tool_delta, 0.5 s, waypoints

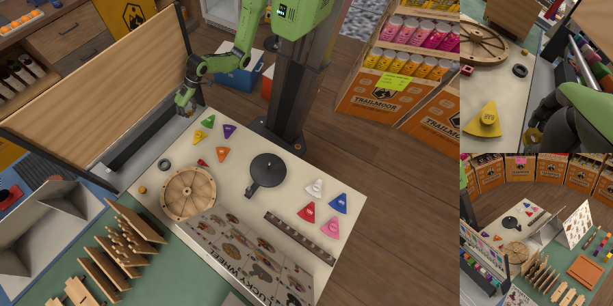R -236 749 608, 0 100 0, -77 0 -64, 24, tips 15 26 124, 24 64 126, 6 66 125, -10 43 56. Base. Camera 849, -6 89 46, 100 6 0

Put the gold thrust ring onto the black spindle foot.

R494476500499500502485t502516496i499492498m500494498r500500500
